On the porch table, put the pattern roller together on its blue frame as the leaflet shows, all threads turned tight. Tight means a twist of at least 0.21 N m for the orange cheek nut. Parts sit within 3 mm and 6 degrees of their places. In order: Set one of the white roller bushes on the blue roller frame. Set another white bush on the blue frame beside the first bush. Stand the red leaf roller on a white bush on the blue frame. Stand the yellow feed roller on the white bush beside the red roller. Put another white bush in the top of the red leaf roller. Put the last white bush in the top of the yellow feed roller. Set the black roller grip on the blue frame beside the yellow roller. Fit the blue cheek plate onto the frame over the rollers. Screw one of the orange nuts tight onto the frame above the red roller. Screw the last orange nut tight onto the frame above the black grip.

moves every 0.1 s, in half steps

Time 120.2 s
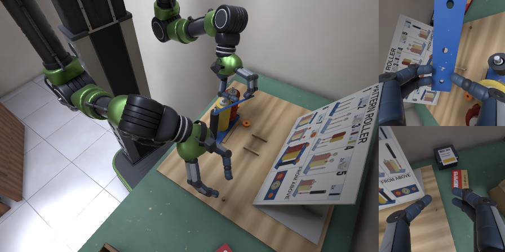C551 R513617304548571448426500433038t500472645i512527646m488527647e411606375 L536617370536556425438574525028t500523628i512477631m488477631e474606468

L476486483503544479500
L474484483503544477500
L474484483503544477500
L470484486501544478500
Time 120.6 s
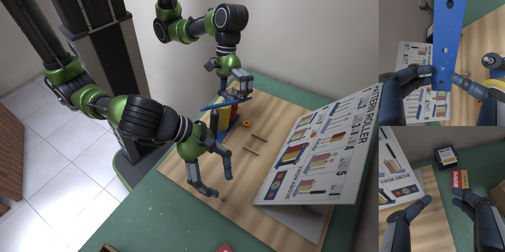C551 R513617304548571448426500433038t500472645i512527646m488527647e411606375 L532614367523553418458581541028t500523628i512477631m488477631e476606466

L468484486501542478500
L466484488501542478500
L464484488501542476500
L458486489501542474500
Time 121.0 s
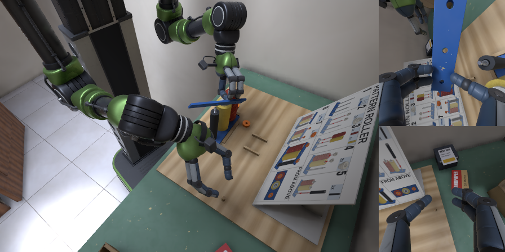C551 R513617304548571448426500433038t500472645i512527646m488527647e411606375 L526612365508551415481585549028t500523628i512477631m488477631e477606465

L453486492501540474500
L443490495502540471500
L439492498502538471500
L437496498502538469500
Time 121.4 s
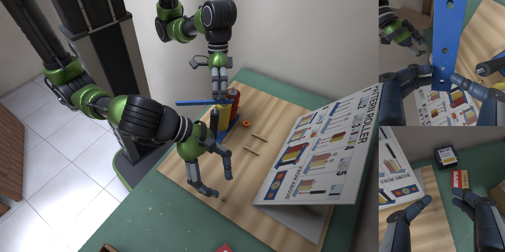C551 R513617304548571448426500433038t500472645i512527646m488527647e411606375 L516610363497552415508585552028t500523628i512477631m488477631e477606467

L441498493502540471500
L452500486505542475500
L461500479505542477500
L470500472507544479500
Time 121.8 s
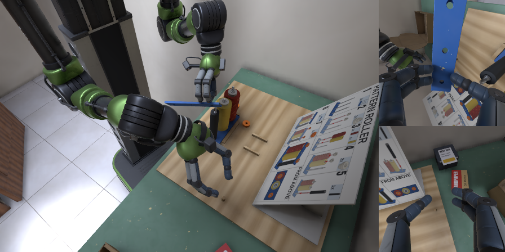C551 R513617304548571448426500433038t500472645i512527646m488527647e411606375 L508611361484555418534581548028t500523628i512477631m488477631e478606468

L476502467508544481500
L479502464508546483500
L482502466508544483500
L485502476510544481500
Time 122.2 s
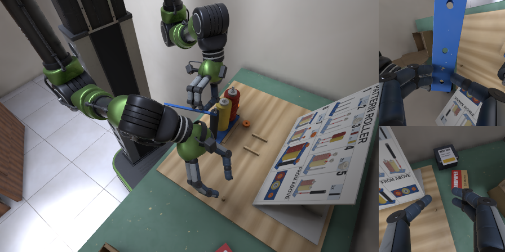C551 R513617304548571448426500433038t500472645i512527646m488527647e411606375 L504612355470562427554574540028t500523628i512477631m488477631e483607459

L488504485512542480500
L496506502513540478500
L502508516517540478500
L508510531519538475500
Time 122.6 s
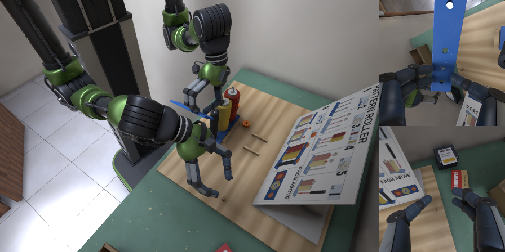C551 R513617304548571448426500433038t500472645i512527646m488527647e411606375 L503613355462572442572562530028t500523628i512477631m488477631e485606452

L509512539519538475500
L512516547519538477500
L513516553519538477500
L516512560519538477500
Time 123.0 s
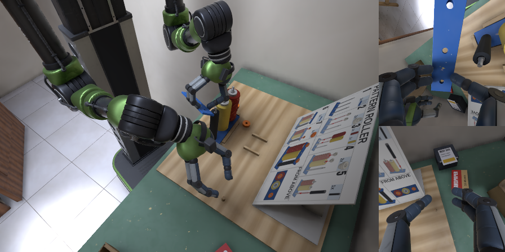C551 R513617304548571448426500433038t500472645i512527646m488527647e411606375 L506616364462583459586548518028t500523628i512477631m488477631e485606452

L517508568519540477500
L523494582515540478500
L527482587513542478500
L528480575510544481500
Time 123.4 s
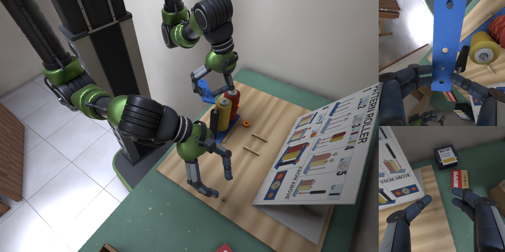C551 R513617304548571448426500433038t500472645i512527646m488527647e411606375 L510615378465591476594535499028t500523628i512477631m488477631e484607456

L520488550508544481500
L512498519508544481500
L507502493508544481500
L498504466507544479500
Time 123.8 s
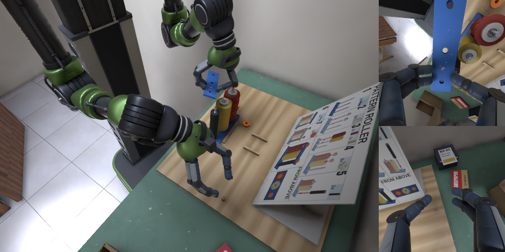C551 R513617304548571448426500433038t500472645i512527646m488527647e411606375 L513615381471595489593525475028t500523628i512477631m488477631e483607457

L494502450505544477500
L505502447505542473500
L524504455504538471500
L555506475504534467500
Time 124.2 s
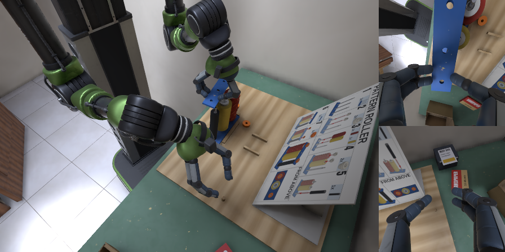C551 R513617304548571448426500433038t500472645i512527646m488527647e411606375 L515616372485599498588512453028t500523628i512477631m488477631e485606451

L578508494502530467500
L575516505503522473500
L554524509502514484500
L529522506
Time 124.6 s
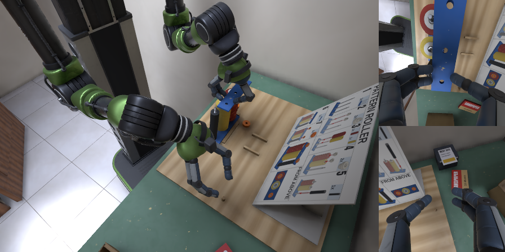C551 R513617304548571448426500433038t500472645i512527646m488527647e411606375 L527619372499600501582501442028t500523628i512477631m488477631e486606451

L511512505499502496500
hold
Lt500481489i500517490m500515494
hold
hold
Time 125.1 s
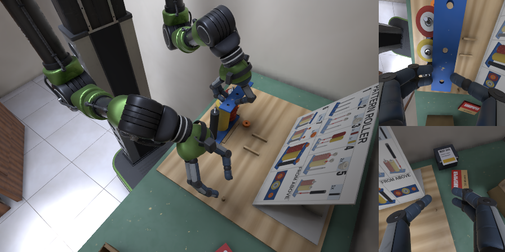C551 R513617304548571448426500433038t500472645i512527646m488527647e411606375 L528621372500600500581500442028t500523628i512477631m488477631e485606453

hold
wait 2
L484500504502502498500
L469500508
L457502510
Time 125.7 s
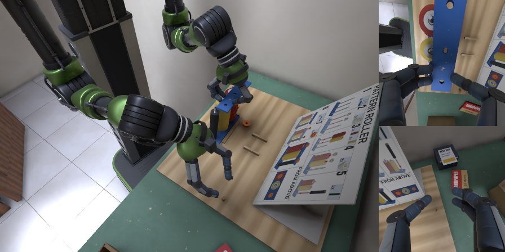C551 R513617304548571448426500433038t500472645i512527646m488527647e411606375 L525621373501600501581500441028t500523628i512477631m488477631e485607454

L455502512502502500500
L461508511
L473510508502500500500
L484508504502500500500
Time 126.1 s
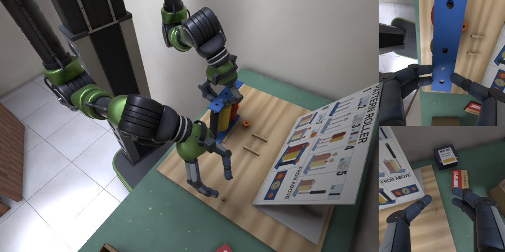C551 R513617304548571448426500433038t500472645i512527646m488527647e411606375 L519622374501600502581500441028t500523628i512477631m488477631e483607457

hold
L496500502
hold
hold
L498502502
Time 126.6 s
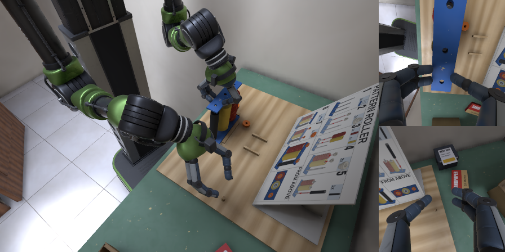C551 R513617304548571448426500433038t500472645i512527646m488527647e411606375 L519623375501600502581501441028t500523628i512477631m488477631e483607457

L498506502
L498510502
L498510502
hold
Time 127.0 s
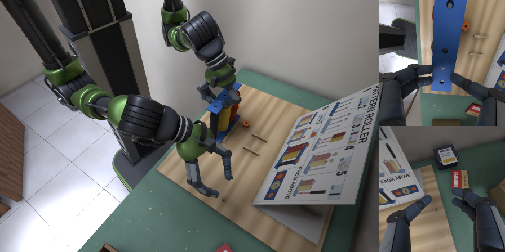C551 R513617304548571448426500433038t500472645i512527646m488527647e411606375 L519624375501600502581501441028t500523628i512477631m488477631e483607458

L498502500
hold
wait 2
L498506502
L498514502
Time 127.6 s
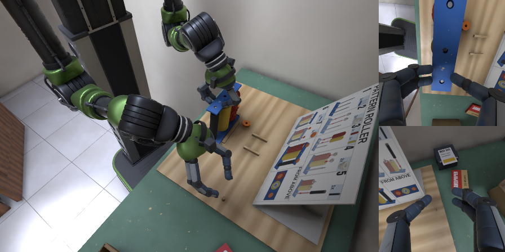C551 R513617304548571448426500433038t500472645i512527646m488527647e411606375 L519625375501600502581501441028t500523628i512477631m488477631e483607459

L498520502
L498518502
L498512502
hold
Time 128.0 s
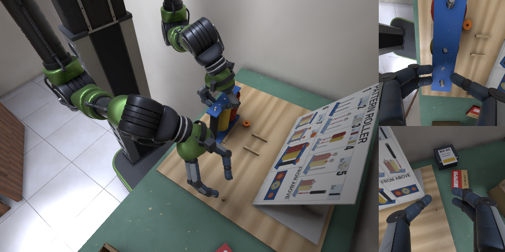C551 R513617304548571448426500433038t500472645i512527646m488527647e411606375 L519628375501600502581501441028t500523628i512477631m488477631e482607460

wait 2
L500500502t500486493i500514493m500512496
Lt500495498i500505498m500504499
Lt500501500i500499500m500499500
Lt500502500i500497500m500498500
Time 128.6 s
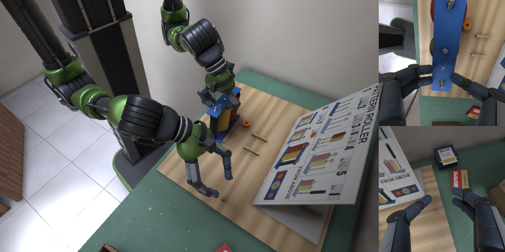C551 R513617304548571448426500433038t500472645i512527646m488527647e411606375 L519629375501600502581501441029t500523629i512477631m488477631e482607460

Lt500504500i500496500m500496500
Lt500508500i500492500m500492500
Lt500507501
hold
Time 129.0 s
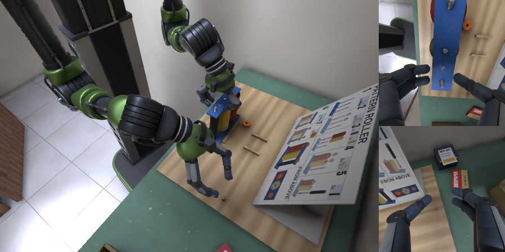C551 R513617304548571448426500433038t500472645i512527646m488527647e411606375 L519629375501600502581501441042t500530629i512470631m488471631e482607460

hold
Lt500501500
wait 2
L498472500
L498446500500498500500
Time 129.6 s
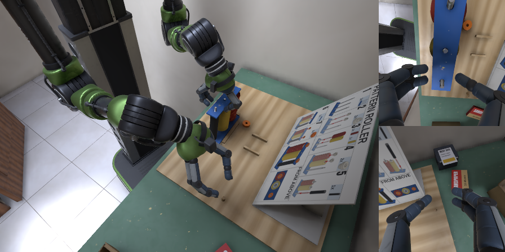C551 R513617304548571448426500433038t500472645i512527646m488527647e411606375 L519628375501600502581501441046t500532629i512469631m488469631e482607460

L496432501497492506500
L494438503496484513500
L493462505495474521500
L491488505493468525500
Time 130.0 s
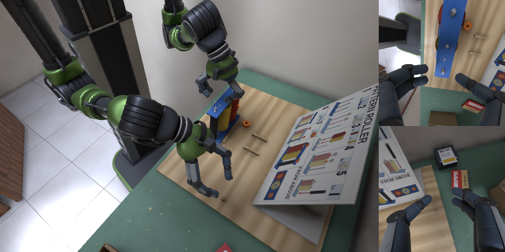C551 R513617304548571448426500433038t500472645i512527646m488527647e411606375 L518618375495600500585505448046t500532629i512469631m488469631e484607454

L491506505491464527500
L491512505491462527500
L493512505491462527500
L493510505491462527500
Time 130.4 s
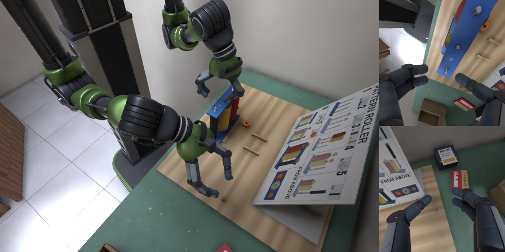C551 R513617304548571448426500433038t500472645i512527646m488527647e411606375 L516619375479597492593517467046t500532629i512469631m488469631e484607454

L495508505491462527500
L497506504491460527500
L500504502491460527500
L504504498491460525500
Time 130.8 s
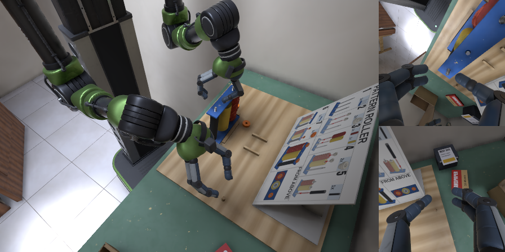C551 R513617304548571448426500433038t500472645i512527646m488527647e411606375 L515620375466592480594532488046t500532629i512469631m488469631e484607455

L507502495489460524500
L511500493489460522500
L513498492489460522500
L515496490487460522500
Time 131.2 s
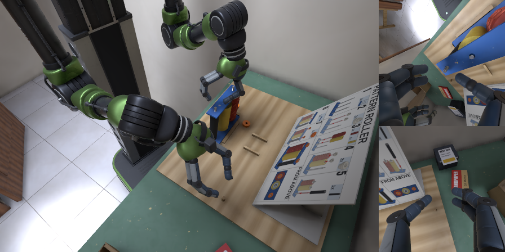C551 R513617304548571448426500433038t500472645i512527646m488527647e411606375 L517620373460585466589545508046t500532629i512469631m488469631e484607456

L519496490487458522500
L521496491486458520500
L523496491488458520500
L525496493488458520500
